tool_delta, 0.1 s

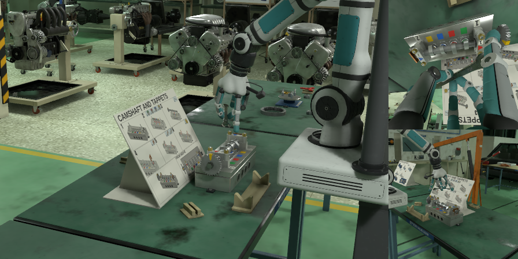R 115 454 1708, -21 96 19, -98 -21 -4, 10, tips 0 -13 146, 95 -30 144, 8 11 146, -7 10 146, -89 -29 145. Base. Camera 674, 1 29 96, 100 -3 0

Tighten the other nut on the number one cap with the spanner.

R500500500500500500497t500525482i506498496m494477485r505481489l500500500 B500500500
